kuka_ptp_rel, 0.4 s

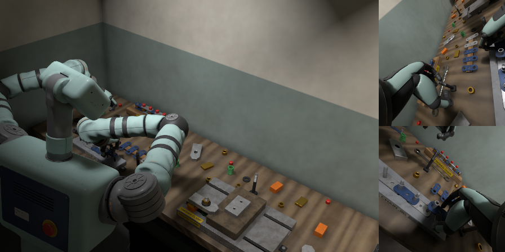R joints 107 14 -83 104 98 -122 170, 418 120 45, 5 10 -99, 97 -22 3, 10, tips 14 23 90, 14 55 92, 5 37 54. L joints 75 79 -49 102 124 -73 5, 544 235 128, 0 -1 -100, -57 82 0, 16, tips 14 -20 91, 15 -59 92, 5 -37 62. Torso joints 178. Base. Camera -497 -643 942, 75 37 -55, 46 -89 4

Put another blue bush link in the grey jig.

R: PTP_REL {A1 -2.25, A2 -1.00, A3 -1.74, A4 -0.72, A5 -3.29, A6 1.22, A7 -0.13}
R: GRIP(6.6)
